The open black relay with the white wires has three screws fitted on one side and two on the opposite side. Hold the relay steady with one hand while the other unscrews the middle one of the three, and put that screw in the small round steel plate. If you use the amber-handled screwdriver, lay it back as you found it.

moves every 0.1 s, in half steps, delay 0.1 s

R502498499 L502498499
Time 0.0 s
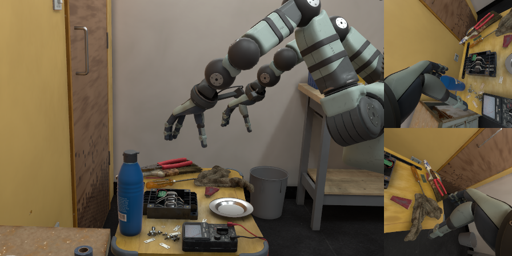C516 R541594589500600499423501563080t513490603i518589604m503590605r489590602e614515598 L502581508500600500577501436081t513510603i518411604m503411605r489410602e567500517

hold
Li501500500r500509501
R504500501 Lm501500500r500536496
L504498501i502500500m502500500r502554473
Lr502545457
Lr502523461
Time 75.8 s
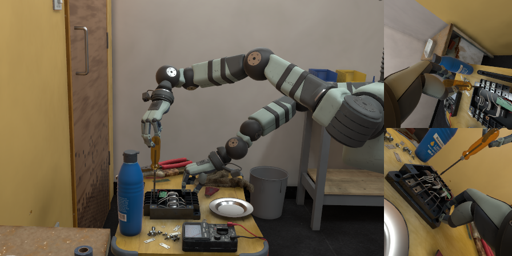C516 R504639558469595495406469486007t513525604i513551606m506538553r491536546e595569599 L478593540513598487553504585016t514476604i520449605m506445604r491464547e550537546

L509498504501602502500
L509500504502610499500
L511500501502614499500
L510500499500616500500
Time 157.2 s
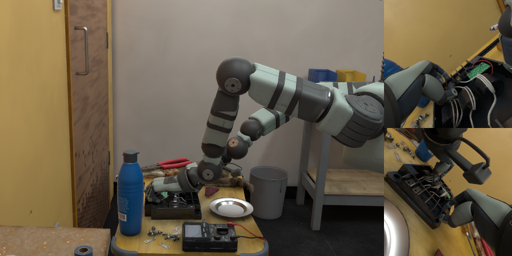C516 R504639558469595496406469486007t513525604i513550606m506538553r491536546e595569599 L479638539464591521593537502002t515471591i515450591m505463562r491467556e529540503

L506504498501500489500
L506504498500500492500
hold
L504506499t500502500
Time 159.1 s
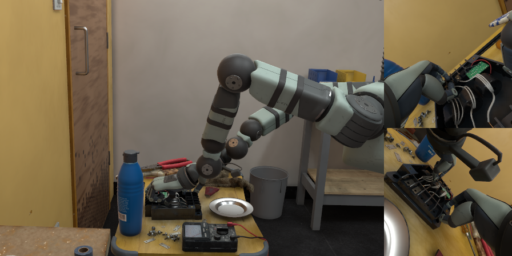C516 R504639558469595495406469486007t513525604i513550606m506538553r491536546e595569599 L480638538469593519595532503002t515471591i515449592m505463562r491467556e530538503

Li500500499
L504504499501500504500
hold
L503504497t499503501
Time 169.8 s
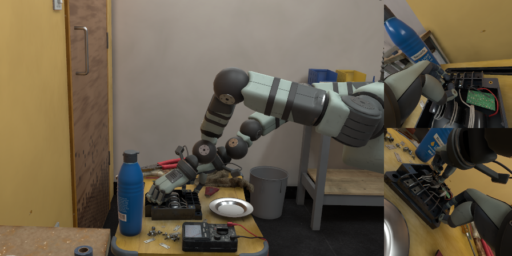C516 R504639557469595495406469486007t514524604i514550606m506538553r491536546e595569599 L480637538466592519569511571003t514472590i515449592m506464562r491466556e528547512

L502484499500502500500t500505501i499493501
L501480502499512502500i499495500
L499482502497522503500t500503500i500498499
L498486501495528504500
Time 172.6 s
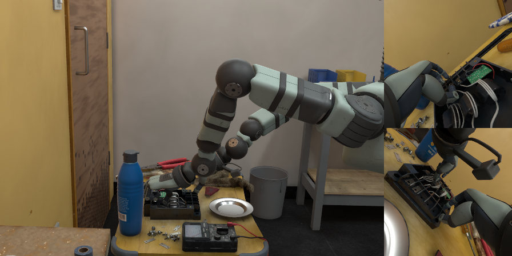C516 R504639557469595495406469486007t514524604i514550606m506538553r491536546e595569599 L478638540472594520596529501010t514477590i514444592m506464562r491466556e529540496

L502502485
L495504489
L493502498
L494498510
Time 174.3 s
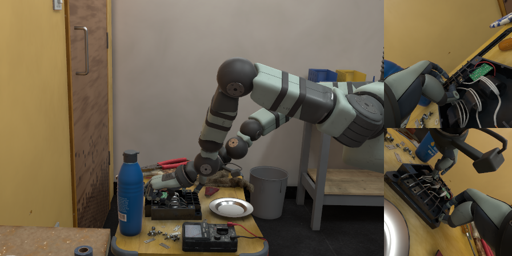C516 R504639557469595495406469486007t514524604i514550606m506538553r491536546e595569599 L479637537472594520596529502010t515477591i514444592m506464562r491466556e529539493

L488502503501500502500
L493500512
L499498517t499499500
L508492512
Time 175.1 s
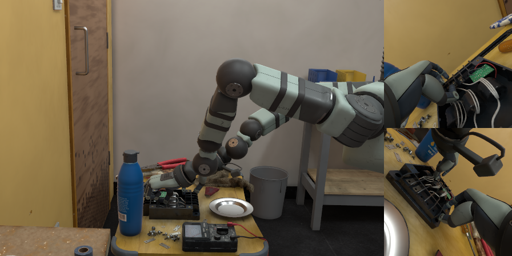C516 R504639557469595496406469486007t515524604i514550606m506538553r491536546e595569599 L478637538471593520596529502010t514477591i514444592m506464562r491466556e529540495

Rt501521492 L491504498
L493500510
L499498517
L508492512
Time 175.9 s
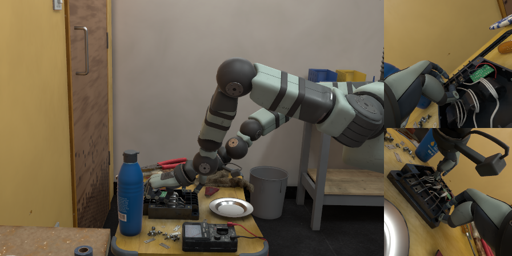C516 R504639557469595495406469486007t514525604i513550606m506538553r491536546e595569599 L478636539471594520596529502010t514476591i514444592m506464562r491466556e529539495

hold
L502498499
hold
R502500501t501525490i505474486
R502504501t503532485i507468480
R502508501t503533484i507467479
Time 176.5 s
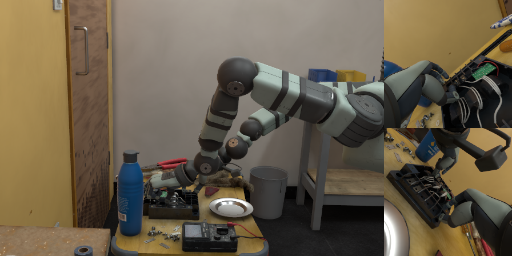C516 R504639557469595495406469486007t514525604i513550606m506538553r491536546e595569599 L479636537471594520596529502011t514477591i514444592m506464562r491466556e529539493

R502510501
R502510501
R502512501i508466479
hold
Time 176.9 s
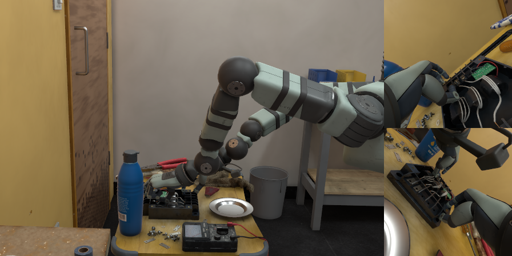C516 R504639557469595495406468487005t514526603i513551606m506538553r491536546e595569598 L479635537471593520596529502011t514477591i514444592m506464562r491466556e529539493

hold
L495502504500510500500
R504514501 L488504508500520500500
L487508506500516500500
Rt503531486 L491510505
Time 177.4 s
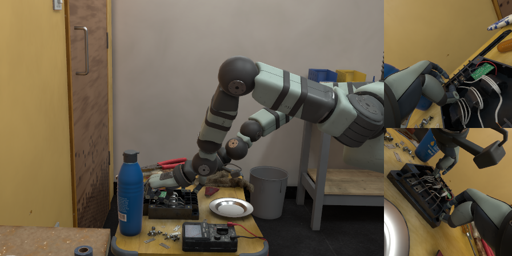C516 R504639558469595495406468487005t514526603i513551606m506538553r491536546e595569598 L478636538472594522595529495011t514477591i514444592m506464562r491466556e530538493

L493510504
L491504507
L493500512
L499498517
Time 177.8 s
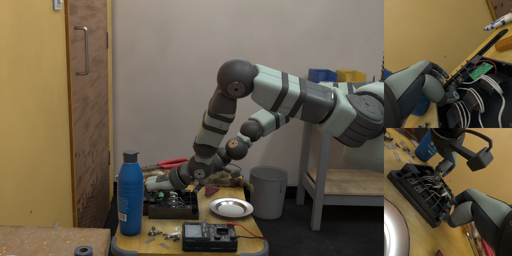C516 R504639558469595495406468487005t514527603i513551606m506538553r491536546e595569598 L476638539473593523595529493011t514477591i514444592m506464562r491466556e529540494

L508492512t500499500
Rt502530485 L513488501
L509496489
L501506483
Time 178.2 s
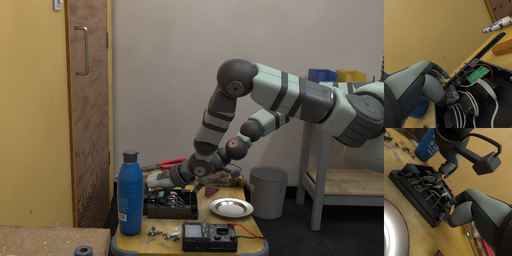C516 R504640558469595495406468487005t514527603i513551606m506538553r491536546e595569598 L476637541473593523595529493011t514477591i514444592m506464562r491466556e529539495

L493506490
L491504498t500501500
L493500512
L499498519
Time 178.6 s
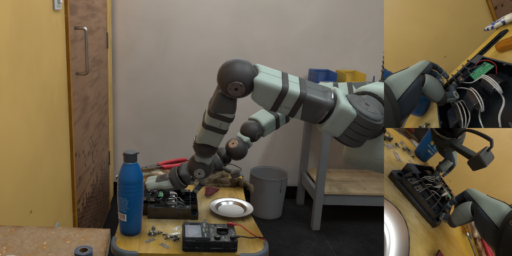C516 R504640558469595495406468487005t514527603i513552606m506538553r491536546e595569598 L476638539473593523595529493011t515477591i514444592m506464562r491466556e529540494

L508494512
Rt502529486i508464478 L515488500
L513488488
L510490483
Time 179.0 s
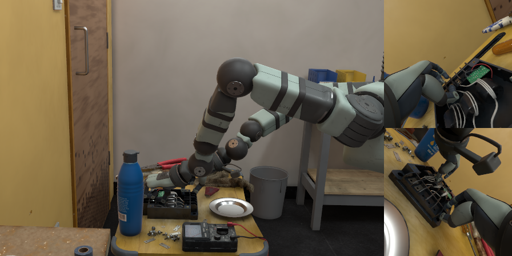C516 R504640558469595495406468487005t514527603i513552606m506538553r491536546e595569598 L477637541473593523595529493011t514477591i514444592m506464562r491466556e529539495

L505494488
hold
hold
hold
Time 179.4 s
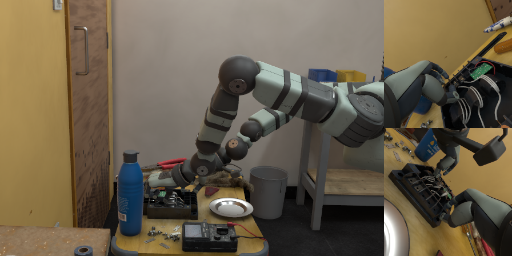C516 R504640558469595495406468487005t514527603i513552606m506538553r491536546e595569598 L478635539473593523595529493011t514477591i514444592m506464562r491466556e530538493

hold
L498490501499500502500t500502500i500499500e500502494
L496482499500500506500t499505500i499495499e502498493
Rt501529487 L494480500500500508500t499509501i499492499e503494497
L494482502498500509500t498510501i499490500e502494501
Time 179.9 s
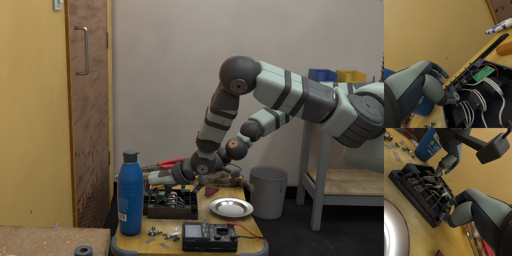C516 R504640558469595495406468487005t514527603i513552606m506538553r491536546e595569598 L477633539470593523594532493015t514480591i514441591m506464562r491466556e530538491

L496482501498500507500t498508500i499492500e501496502
L496484501500500506500
L498488499t500502499
L498494501499500502500
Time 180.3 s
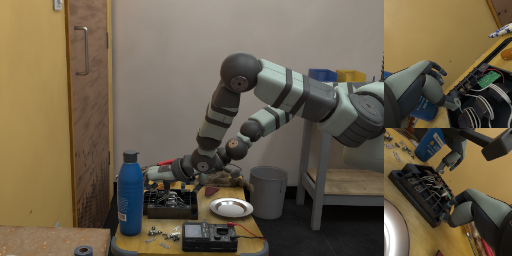C516 R503640558469595495406468487005t514527603i513552606m506538553r491536546e595569598 L475630539466591522593537493029t512489591i513432591m506464562r491466556e531536491

L500496500
L501498502501500502500
hold
hold
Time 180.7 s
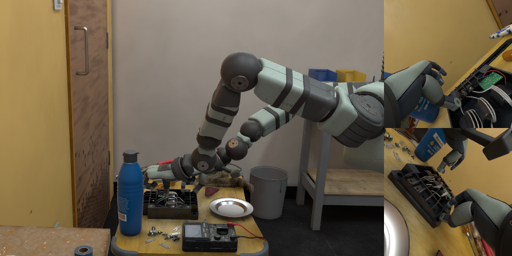C516 R504640558469595495406468487005t514527603i513552606m506538553r491536546e595569598 L475629539465591522592538493029t513490591i513432591m506464562r491466556e531536491

L498506501496498487500
L494512502490498474500
L493516504488496466500
L495516504488496464500
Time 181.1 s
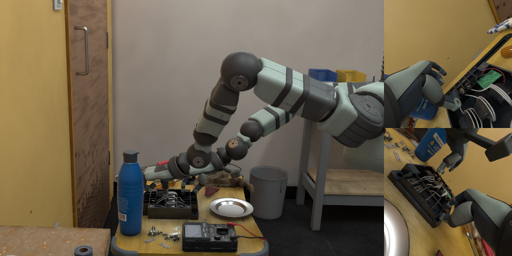C516 R504640558469595495406468487005t514527603i513552606m506538553r491536546e595569598 L475631539476595518596526492029t513490591i513432591m506464562r491466556e531535492

L494518502490496463500
L494516502490496463500
L496516501488496466500
L497516503489498468500
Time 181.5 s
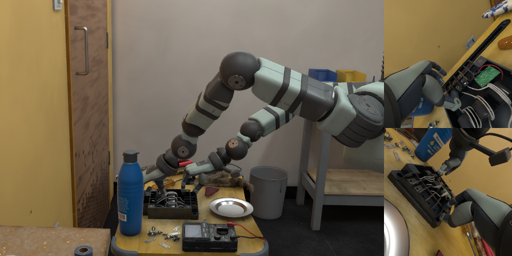C516 R504640558469595495406468487005t513527603i513552606m506538553r491536546e595569598 L474635539501599510600500494029t513490591i513432591m506464562r491466556e530536496

L499514502492498473500
L499510502494498479500
L500504500497498488500
L502500499499500496500
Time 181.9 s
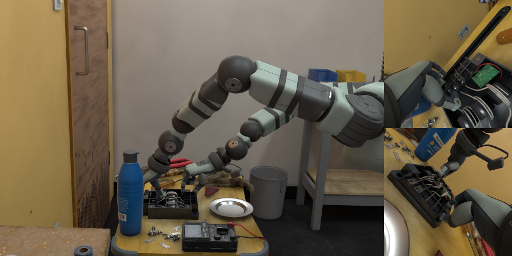C516 R503640558469595495406468487005t513527603i513552606m506538553r491536546e595569598 L474638539519598505598482496029t513490591i513432591m506464562r491466556e530538502

hold
hold
Rt500529486i508464477 L500506500
L499512498
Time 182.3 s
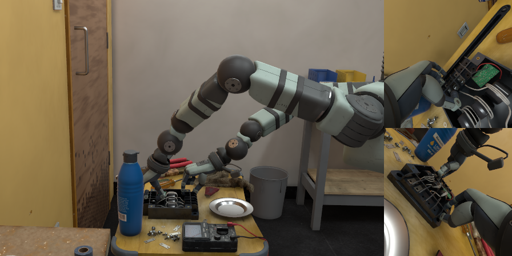C516 R504640558469595495406468487005t513527603i513552606m506538553r491536546e595569598 L474638539519598505598481496029t513490591i513432591m506464562r491466556e530539502

L496510501
L493504506
L495500512
L500500515
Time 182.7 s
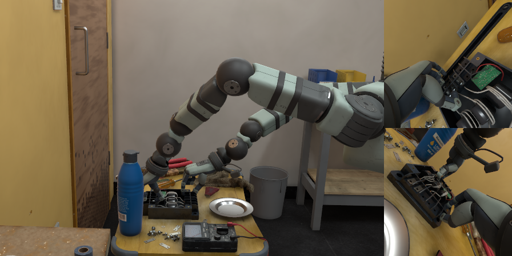C516 R503640558469595495406468487005t513527603i513552606m506538553r491536546e595569598 L473640540519598505598481496030t513490591i513432591m506464562r491466556e529540503

L509498510
L515496500
L507496490
L498500484
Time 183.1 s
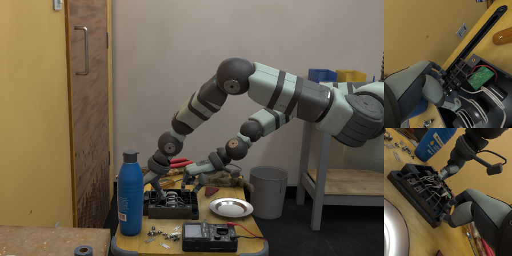C516 R503640558469595495406468487005t513527603i513552606m506538553r491536546e595569598 L475640541519598505598481496029t513490591i513432591m506464562r491466556e529540504

L493502490
L492502500
L495500512
L500498516
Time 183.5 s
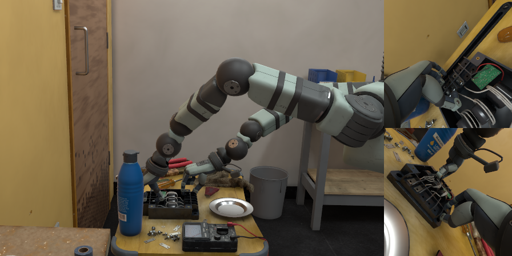C516 R503640558469595495406468487005t513527603i513552606m506538553r491536546e595569598 L473640540519598505598481496030t513490591i513432591m506464562r491466556e529540503

L509496510
L515496500
L511494489
L503492482
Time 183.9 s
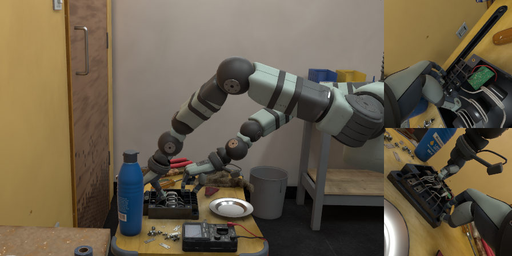C516 R503640558469595495406468487005t513527603i513552606m506538553r491536546e595569598 L475640541519598505598481496029t512490591i513432591m506464562r491466556e529540504

L501494487
hold
hold
L498504501
L494508500
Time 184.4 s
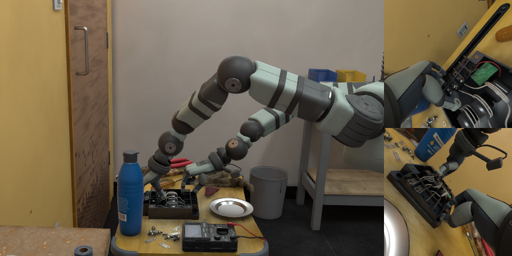C516 R503640558469595495406468487005t513527603i513552606m506538553r491536546e595569598 L475639539519598505598481496029t513490591i513432591m506464562r491466556e529539502

L492506502
L491502507
Rt501528487 L495500512
L500500515
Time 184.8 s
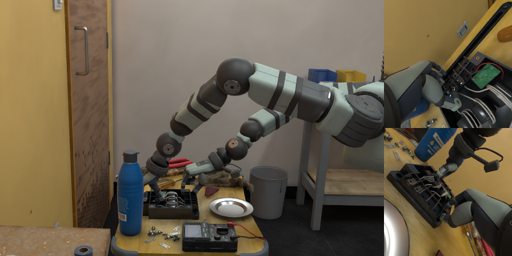C516 R503640558469595495406468487005t513527603i513552606m506538553r491536546e595569598 L473640540519598505598481496030t513490591i513432591m506464562r491466556e529540503

L509498510
L515496500
L510498491
L500500484
